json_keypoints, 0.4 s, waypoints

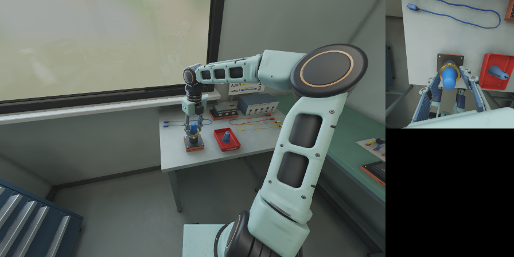R 489 131 981, -1 1 -100, 54 -84 -1, 58. Camera 3 135 1438, 74 0 -68, 0 -100 0
{"arm": {"points": [490.0, 130.1, 1101.3, 468.2, 163.6, 981.6, 510.5, 98.2, 980.9]}}

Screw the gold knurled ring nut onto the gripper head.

{"arm": {"points": [490.0, 130.2, 1095.0, 471.0, 159.9, 975.3, 507.9, 102.5, 974.7]}}
